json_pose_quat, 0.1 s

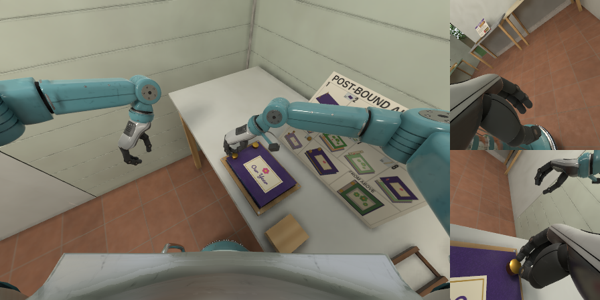R 466 -37 889, 1 0 -100, 12 99 0, 0, tips 9 44 121, 24 63 125, 6 53 123. L 432 288 927, 0 0 -100, 86 -52 0, 33, tips 15 -23 124, 24 -70 125, 7 -71 126. Base. Head 0 54. Camera 139 1 1360, 58 0 -81, 0 -100 0
{"right": {"position": [0.466, -0.037, 0.889], "rotation": [0.007, 0.061, 0.998, -0.001], "gripper": 0.000, "thumb": [0.009, 0.044, 0.121], "index": [0.024, 0.063, 0.125], "middle": [0.006, 0.053, 0.123]}, "left": {"position": [0.432, 0.288, 0.927], "rotation": [0.001, 0.871, 0.492, -0.003], "gripper": 0.033, "thumb": [0.015, -0.023, 0.124], "index": [0.024, -0.070, 0.125], "middle": [0.007, -0.071, 0.126]}, "base": [0.000, 0.000, 0.000], "head": [0.001, 0.948]}

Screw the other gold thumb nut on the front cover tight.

{"right": {"position": [0.457, -0.041, 0.881], "rotation": [-0.001, 0.225, 0.974, -0.007], "thumb": [0.016, 0.044, 0.122], "index": [0.023, 0.057, 0.124], "middle": [0.006, 0.052, 0.123]}, "left": {"position": [0.431, 0.287, 0.927], "rotation": [0.001, 0.871, 0.492, -0.002]}}
